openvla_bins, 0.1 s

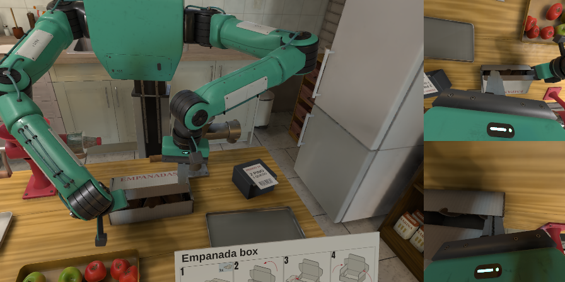R -293 201 822, -6 32 95, -94 30 -16, 3. L -79 101 718, -15 82 56, -98 -6 -17, 0. Base. Camera 717, 7 -82 -57

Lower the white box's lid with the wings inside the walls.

128 128 128 128 128 128 29 128 128 128 128 128 128 9 128 128 128
